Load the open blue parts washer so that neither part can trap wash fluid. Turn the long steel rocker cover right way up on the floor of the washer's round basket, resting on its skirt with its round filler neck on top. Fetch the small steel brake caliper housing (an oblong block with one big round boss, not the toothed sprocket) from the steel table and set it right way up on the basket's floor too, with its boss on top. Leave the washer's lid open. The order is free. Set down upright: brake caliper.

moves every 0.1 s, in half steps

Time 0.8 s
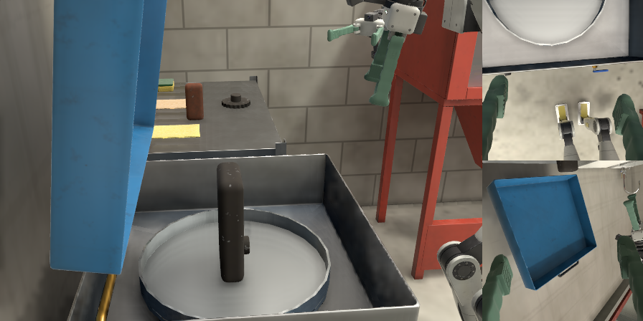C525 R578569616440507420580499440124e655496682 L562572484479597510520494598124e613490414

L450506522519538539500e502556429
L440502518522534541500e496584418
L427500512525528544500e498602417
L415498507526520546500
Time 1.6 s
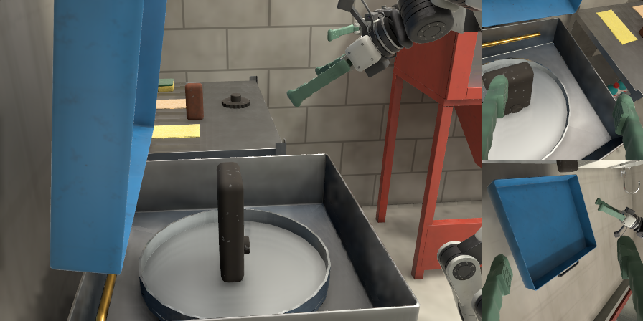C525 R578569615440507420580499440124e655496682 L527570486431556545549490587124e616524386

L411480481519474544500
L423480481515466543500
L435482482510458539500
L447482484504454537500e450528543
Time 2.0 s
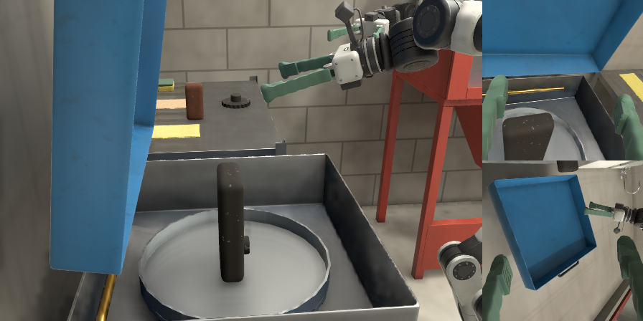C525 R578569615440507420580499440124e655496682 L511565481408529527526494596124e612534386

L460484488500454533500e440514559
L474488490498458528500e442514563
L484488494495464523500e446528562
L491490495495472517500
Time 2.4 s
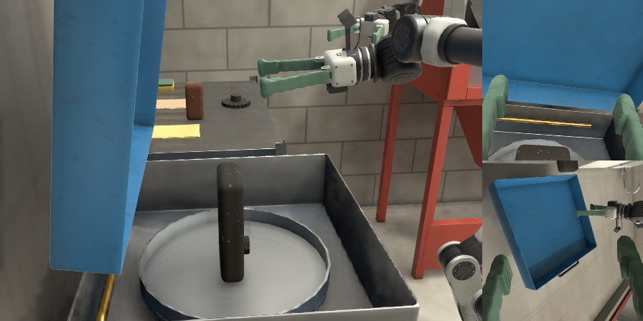C525 R578569615440507420580499440124e655496682 L506562479401511499499499600124e601539398

L496494499498480511500
L499498499497490506500
L499498499499496501500
hold
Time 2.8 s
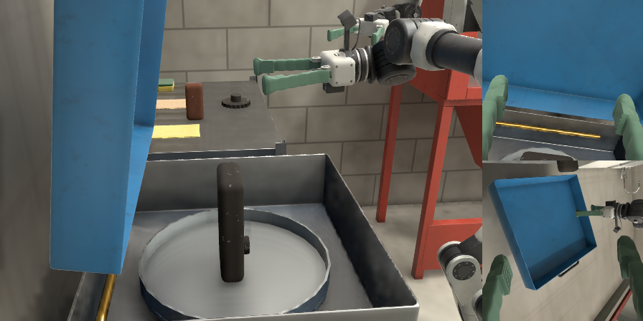C525 R578569615440507420580499440124e655496682 L505562478401508492492500600124e597544403

L501502501
hold
R500504500 L499504501e499498501
R500514500e516518506 L499514501e503512494
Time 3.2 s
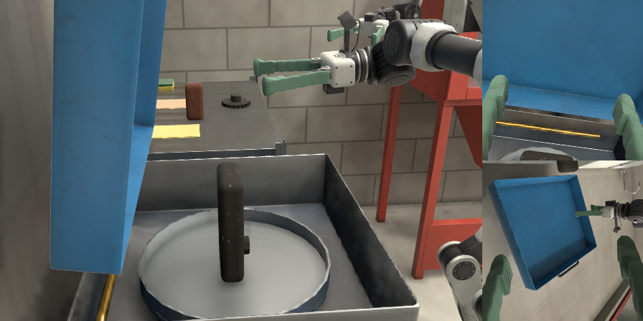C525 R578570615440507420580499440124e655496682 L505562479401507492492500600124e597545403

R500526500e524532509 L499528501e504534487
R500536500e520542508 L500540500e502546489
R499546499e513548506 L500548500e500538492
R497554500e508554510 L499554499e497526494
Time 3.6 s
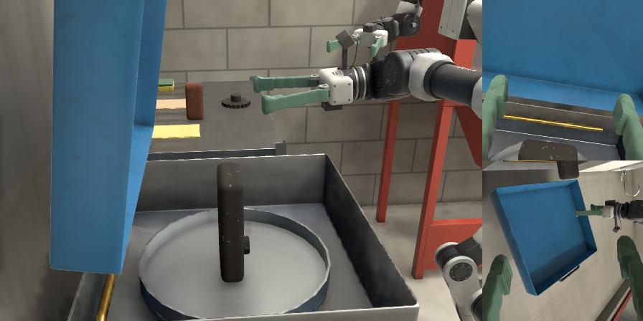C525 R578579615440507420580499440124e659505685 L505572479401508492492500600124e597554401

R499550501e504548504 L500548500e496530496
R500546503e501544501 L500544500e496538496
R500542500e501540499 L500542500e494548495
R500544497e500542500 L499546499e493546496
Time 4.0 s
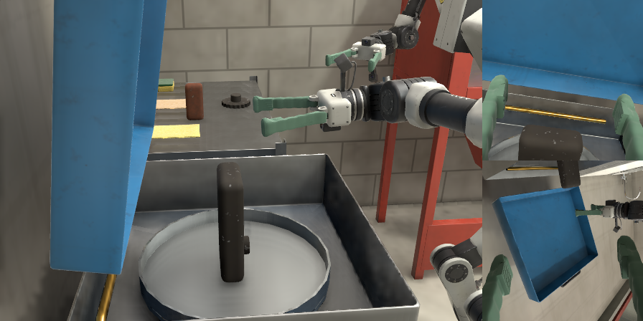C525 R578590615440507420580499440124e659516685 L505582479401508492492500600124e596563400

R499546499500500497500e499540499 L499544501e491546498
R500546500e499542499 L499546501e491542498
R500544500500500500500e497540497 L500544500e491548498
R500546500e496544499 L500544500e490546496
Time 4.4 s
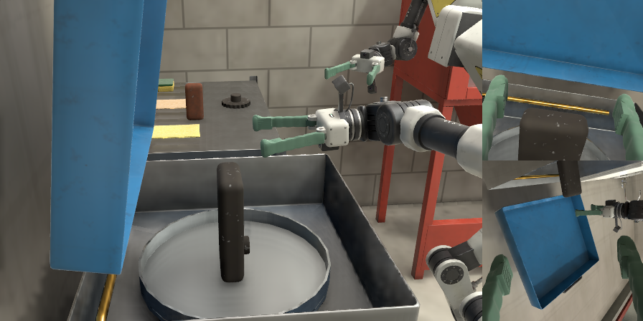C525 R578600615440507420580498440124e658525685 L505593479401508492492500600124e594573399

R500544500e497542497 L500542500e491550495
R500544500e498542496 L500546500e490552496
R500542500e498540496 L500540500e490554496
R500536500e503536494 L501534501e491556495
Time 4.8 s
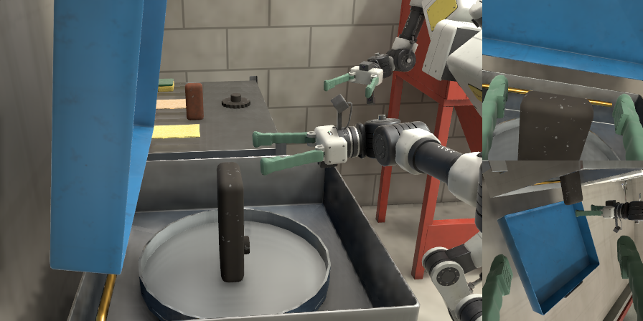C525 R578609615440507420580498440124e658534684 L505602479401508492492500600124e592585398

R503528500e507530490 L503526500e493564493
R503516500e508520491 L501514499e494548495
Re508508497 L501502499e497514497
Le500492500
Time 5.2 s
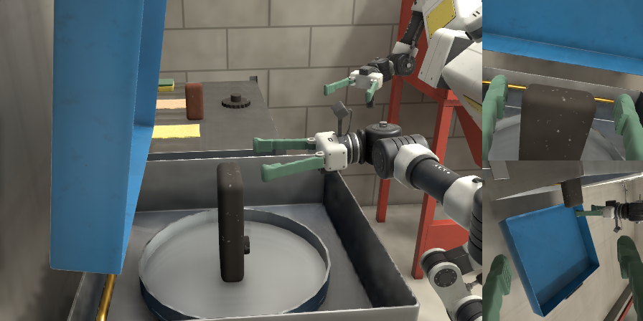C525 R578612615440507420580499440124e660538682 L505604478401508492492500600124e591595397

Le499490501
R500502500 L499502501e499496501
Le499500501
Le499500501
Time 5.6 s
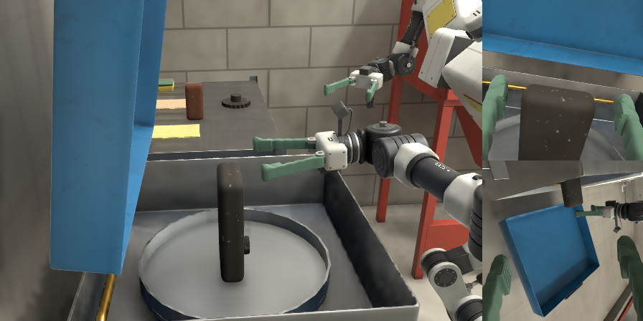C525 R578612615440507420580498440124e660538682 L505604479401507492492500600124e591594397

Le501500499
R500500500 L500504500
L500516500
L500528500
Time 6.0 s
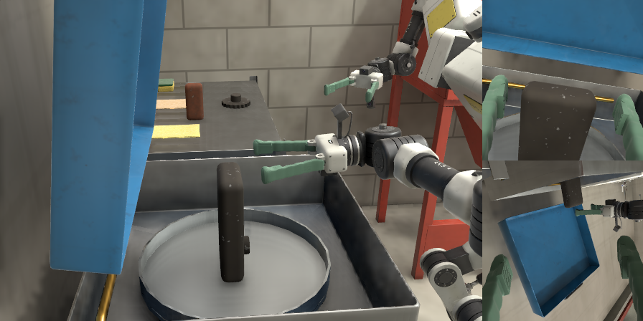C525 R578612615440507420580498440124e660538682 L505606479401507492492500600124e591592398

L499542501500500497500
L494550500500500494500
L483552498
L473540497501500496500
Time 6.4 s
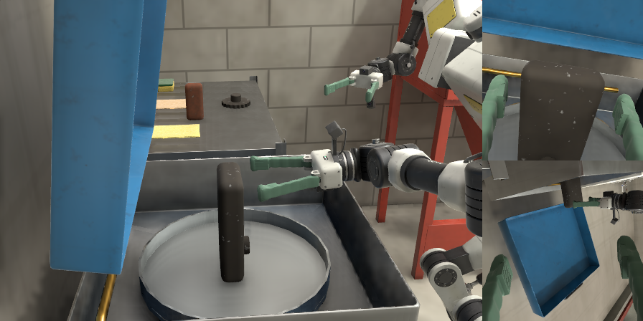C525 R578612615440507420580498440124e660538682 L503616478401509492492500600124e589585400

L467526497
L467518497
L472508498
L479506500
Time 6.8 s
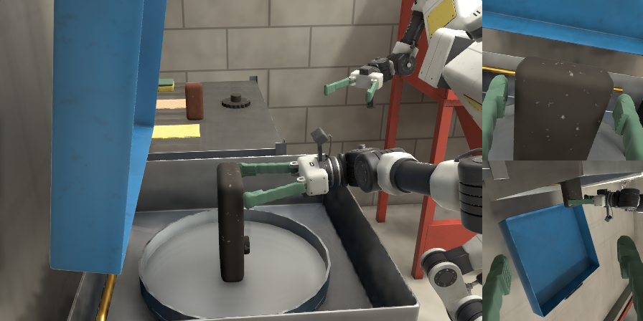C525 R578612615440507420580498440124e660538682 L496619478401511492492500600124e587585403

L483504498
L489502498
hold
hold
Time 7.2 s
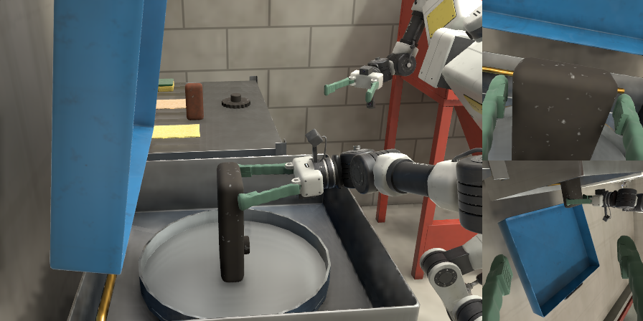C525 R578612615440507420580498440124e660538682 L494619478401511492492500600124e587585403

L500500500500500500476
hold
hold
hold
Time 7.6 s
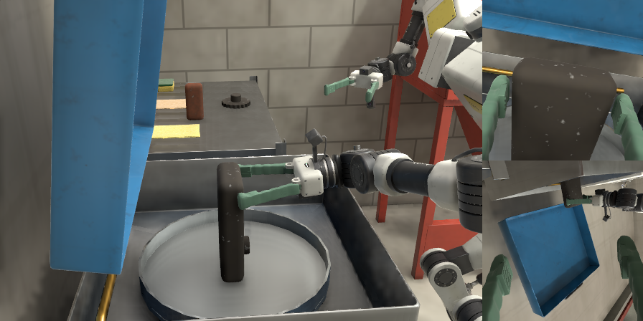C525 R578612615440507420580498440124e660538682 L494619478401511492492500600121e587585403

hold
L501496499500502500500
L504490496500504497500
L511480488500508494500
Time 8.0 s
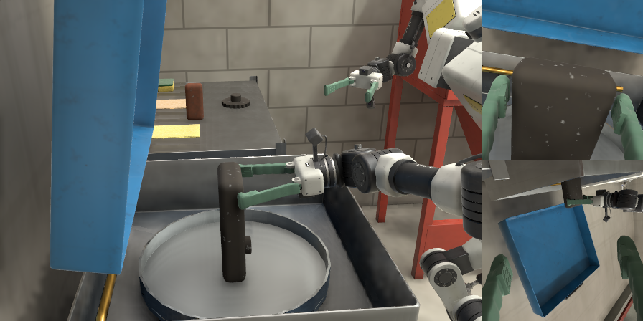C525 R578612615440507420580498440124e660538682 L495619477401513494494500600120e588586401

L518470481500512494500e537528447
L527466476501516493500
L534472472500518492500
L537488466499518489500
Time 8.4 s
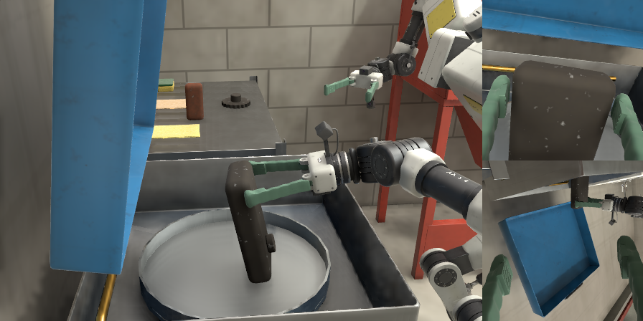C525 R578612615440507420580498440124e660538682 L501615471402520507507500600120e598595389

L538490467500520492500e563482443
R501500501 L538498470498518490500
L538504473498514490500
L530512479500508492500
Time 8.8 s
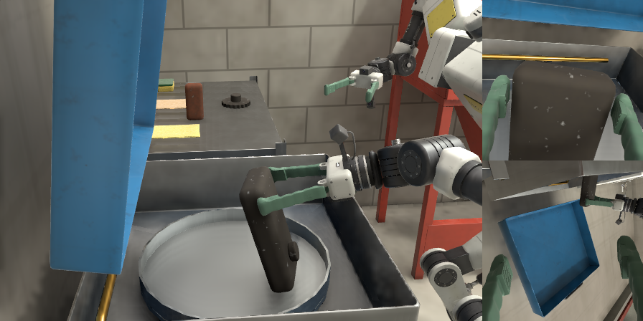C525 R578612615440507420580498440124e660538682 L509616465406529518519500598120e611592378

L519514485500504494500
L501514496497502492500
L482510502495500485500
L464506507495500479500
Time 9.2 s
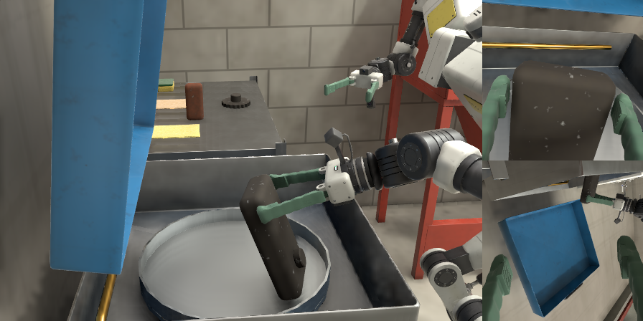C525 R578612615440507420580498440124e660538682 L508619464409538519521500598120e611590378

L455508511495500476500
L450512511493498472500e441460552
L448514509493498469500e442458558
L448518512493500469500e443464565
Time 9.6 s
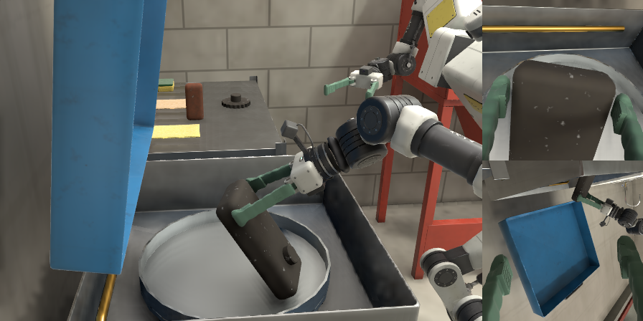C525 R578612615440507420580498440124e660538683 L496623466420558517520500598120e599582388

L450520511493500469500e445470569
L450526511493500469500e447474573
L450532511493498472500e447478582
L451542512495498473500e450486584
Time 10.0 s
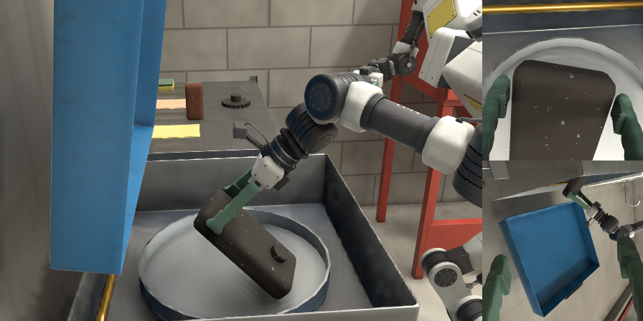C525 R578612615440507420580498440124e660538682 L485630469436576513520500598120e587576405

L452550511496500478500
L457562509496500480500
L462572506496498480500
L468570503498498482500
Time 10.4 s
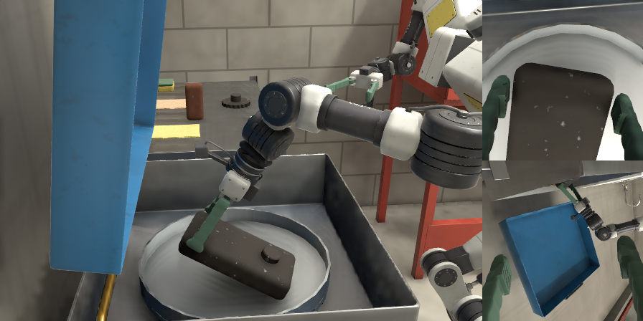C525 R578612615440507420580498440124e660538683 L476643471451587510521500598120e577576424

L475566504498498485500
L483560501498498487500
L486550501498498490500
L491540498500498494500
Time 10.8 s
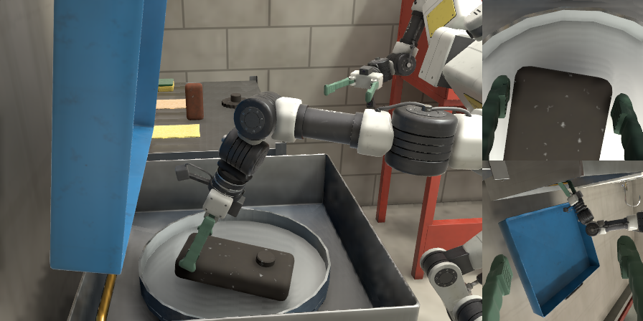C525 R578612615440507420580498440124e660538683 L472655472460591508520500598120e573580442

L496536499500500497500
L497526497
L497514500500500500500
L499506499
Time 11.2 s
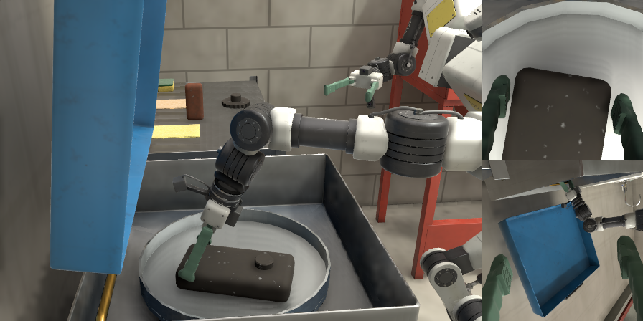C525 R578612615440507420580498440124e660538683 L472660471462592508520500598120e572584447

hold
L500500500
hold
L500502500500500500510
hold
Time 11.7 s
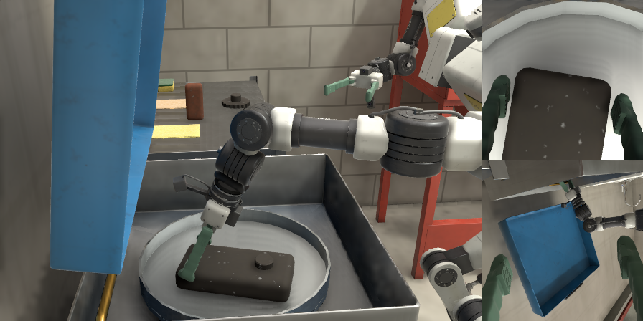C525 R578612615440507420580498440124e660538683 L472660471462592508520500598120e572584447

hold
hold
hold
L501496499
L504488498
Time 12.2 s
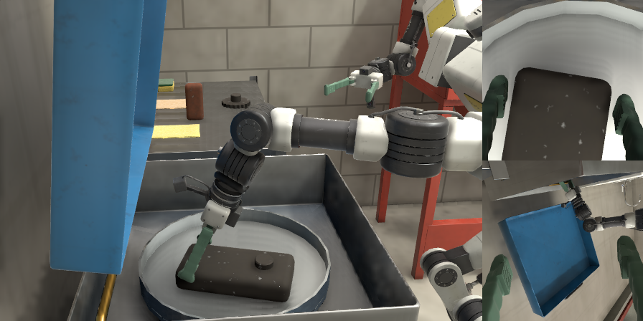C525 R578612615440507420580498440124e660538683 L472660471462592508520500598124e572584447

L508476497500496506500
L514462494501494511500
L519452488501494514500
L519448488502492518500
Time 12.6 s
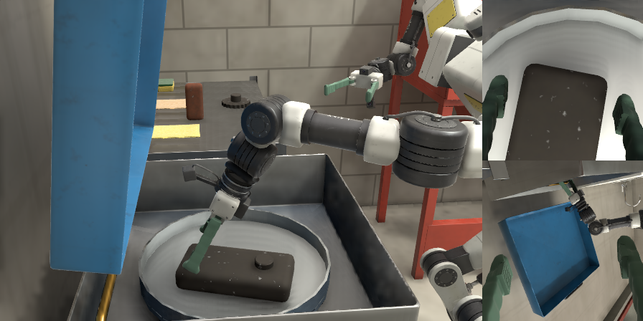C525 R578612615440507420580498440124e660538683 L475653470455589506517502599124e574581433

L519446488501492523500
L523440483501490525500
L527432479501488528500e532486424
L527428476503488530500e536484425
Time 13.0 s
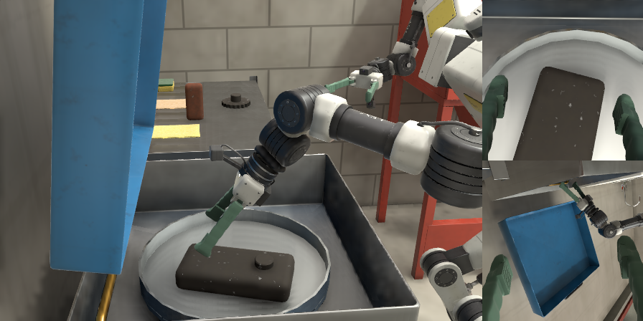C525 R578612615440507420580498440124e660538683 L480639466438578502508504600124e581580415

L529430475504490531500e537488433
L528428472503490532500
L530432470503488532500
L528430469504490528500
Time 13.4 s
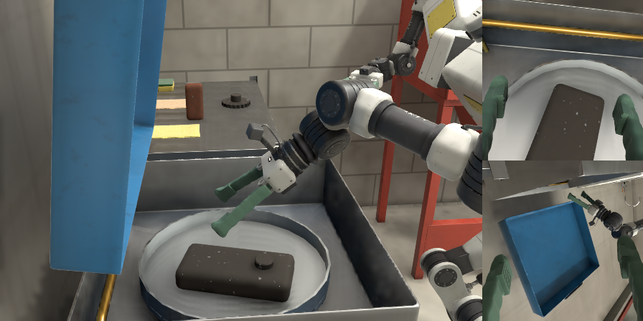C525 R578612615440507420580498440124e660538682 L486624460421561498498502600124e589578401

L528432469502492524500
L523444472502494515500e526482472
L516462482500498508500
L508482491
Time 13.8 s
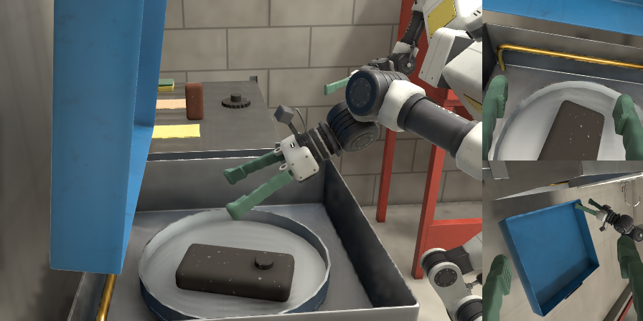C525 R578612615440507420580498440124e660538682 L491612454414550495494500600124e595575394

L503496497500500500500
hold
hold
R492500503496500499487
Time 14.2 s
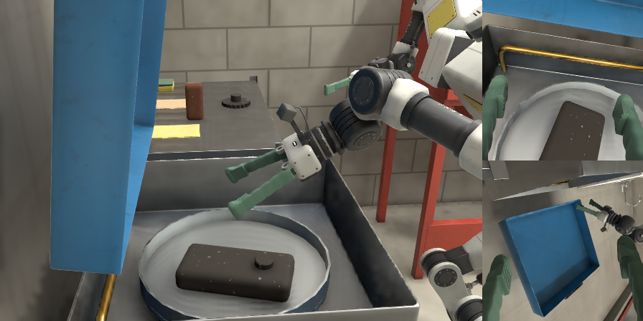C525 R578612615440507420580498440124e660538682 L492611454414550495494500600124e595575394

R481498509491498498470
R464498519483498495500
R446496526476498491460
R425494535468498487463
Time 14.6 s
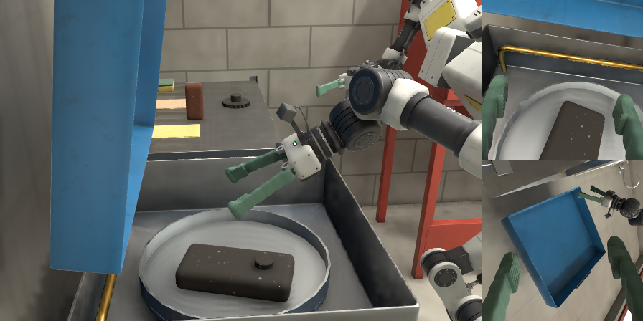C525 R569611620442498419581485443097e658548688 L492611454414550495494500600124e595575394

R411494541464496483500
R404494543462496479500
R400492541462498476500
R398492540465498473500
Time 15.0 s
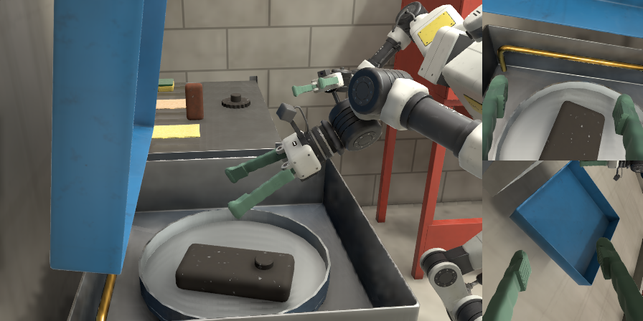C525 R548609629444485419578457454080e652570695 L492611454414550495494500600124e595575394

R397494539468498473500
R397494539470500470500
R398494537473500467500
R398492537476502464500
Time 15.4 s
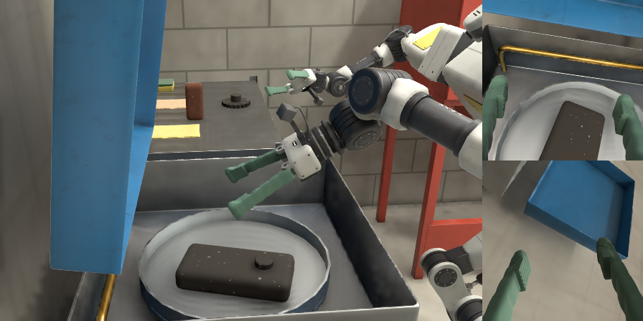C525 R525608637442481421566432468080e644590697 L492611454414550495494500600124e595575394

R397492539477504463500
R398494540480506460500
R401494540482508457500
R404494543485512454500
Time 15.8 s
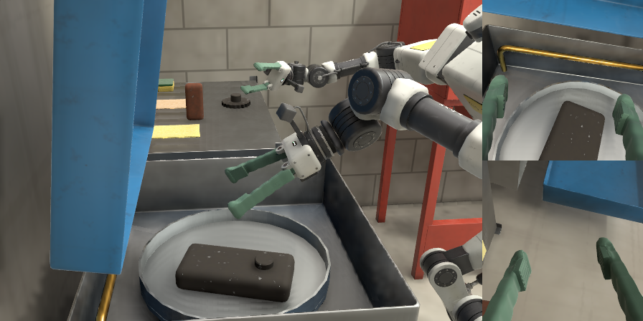C525 R503606645435488425541412479080e635602694 L492611454414550495494500600124e595575394

R409494544488514454500
R421494542491516457500
R432496538494518459500
R442496539497520459500
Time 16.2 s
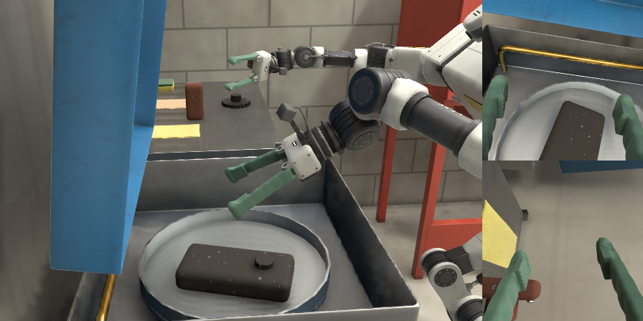C525 R487605654426504433510402483080e625604691 L492611454414550495494500600124e595575394

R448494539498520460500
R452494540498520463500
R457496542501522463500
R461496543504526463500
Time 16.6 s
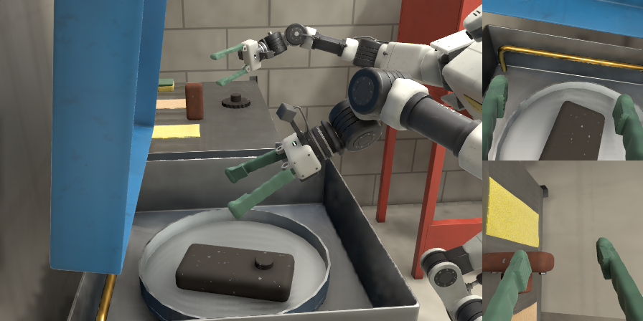C525 R476604663420525445480403485080e613598687 L492611454414550495494500600124e595575394

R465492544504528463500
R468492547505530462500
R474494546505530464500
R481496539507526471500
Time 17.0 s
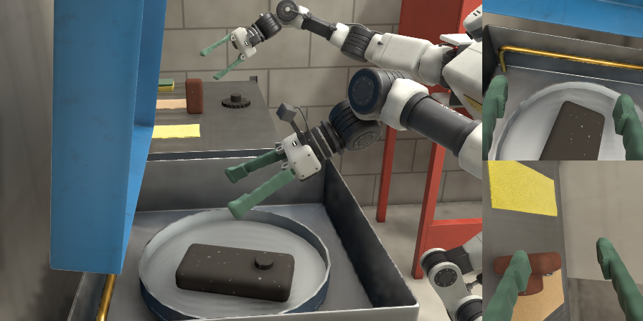C525 R470602672420547463453412489080e601586680 L492611454414550495494500600124e595575394

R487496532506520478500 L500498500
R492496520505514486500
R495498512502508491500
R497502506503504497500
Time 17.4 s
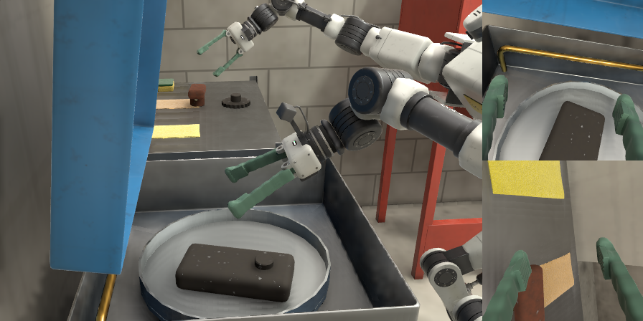C525 R469601676422556471444417491080e595579674 L492611454414550495494500600124e595575394

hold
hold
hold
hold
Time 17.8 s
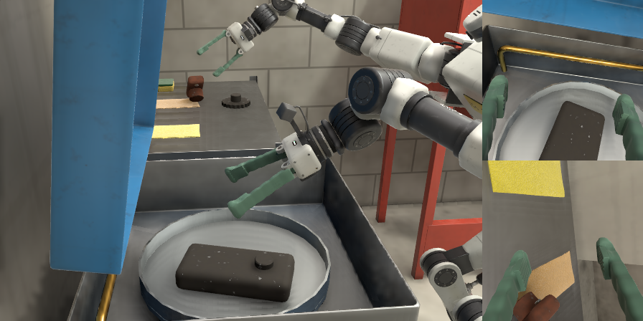C525 R469602676422556472444417491080e595579675 L492611454414550495494500600124e595575394

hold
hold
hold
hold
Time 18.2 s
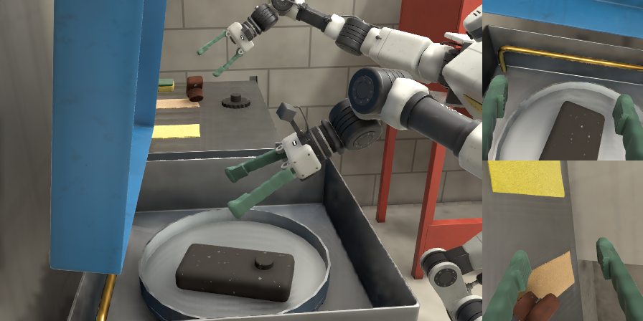C525 R469602676422556472444417491080e595579675 L492611454414550495494500600124e595575394

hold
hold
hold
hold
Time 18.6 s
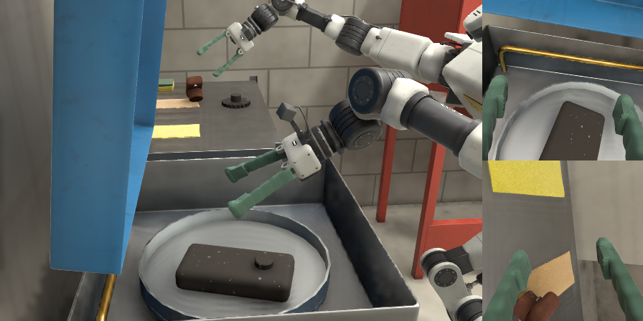C525 R469602676422556472444417491080e595579675 L492611454414550495494500600124e595575394

hold
R500500503499506499500
R500502506497512500497
R501508514496520502500
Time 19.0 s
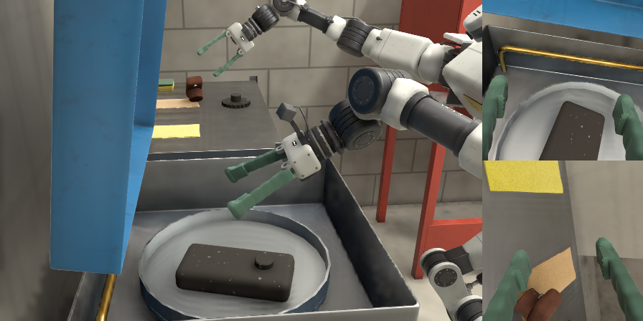C525 R469602677420555476444417495077e597581676 L492611454414550495494500600124e595575394

R501512520493528505500
R501514528489534509500
R500518535485536511500
R500522541482536514500
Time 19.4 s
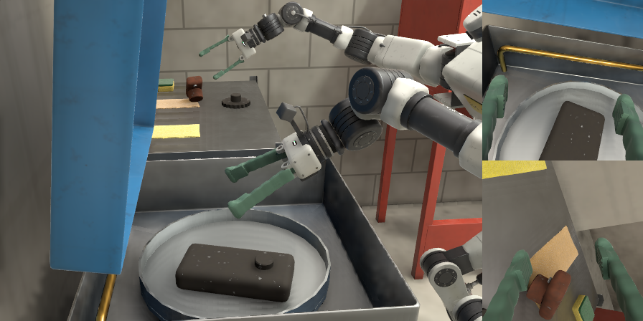C525 R469606684413549493450415517077e605589683 L492611454414550495494500600124e595575394

R499526543481536515500
R501528544478532518500
R499528545475530521500
R499530545474528522500
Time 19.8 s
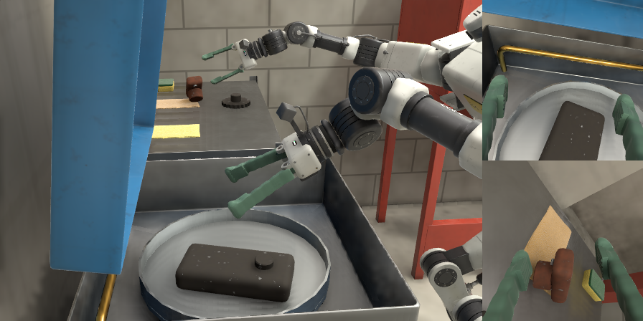C525 R468612694407537507469415542077e614597687 L492611454414550495494500600124e595575394

R498528541473526521500e530518511
R499524534474522520500
R498520528477518519500
R499516518482514514500
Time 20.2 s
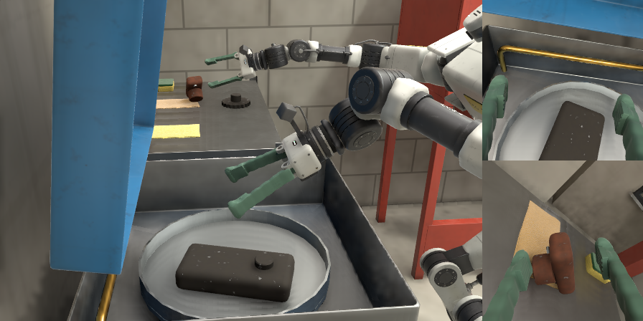C525 R468617701405526516489422561077e618601689 L492611454414550495494500600124e595575394

R499508510490508508500
R499502504496504504500
hold
hold
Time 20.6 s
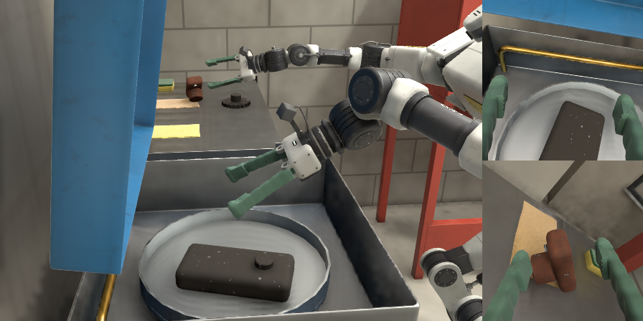C525 R468618702405524518493424564077e619602689 L492611454414550495494500600124e595575394

hold
R492502500500502497495
R480506501500504494493
R468512503501508490500
R456518506501512487500
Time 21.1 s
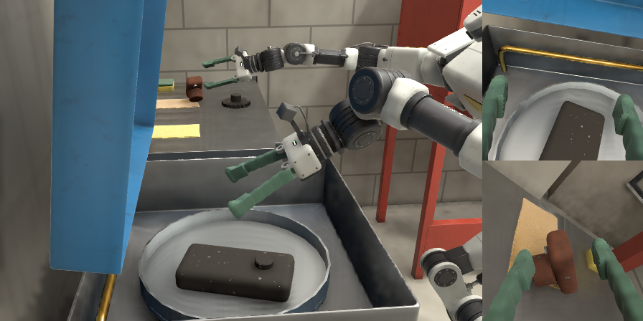C525 R464619702406528521491424564070e613603686 L492611454414550495494500600124e595575394

R452518508501510490500
R452518508500506494500
R458514510500504497500
R465512509
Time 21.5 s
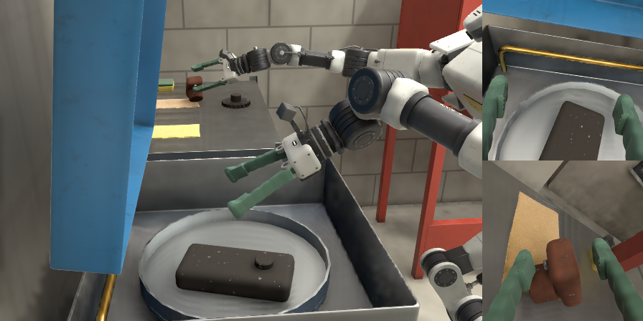C525 R454623704409533525491424565070e600604678 L492611454414550495494500600124e595575394

R478508507
R489504503
R496502502
hold
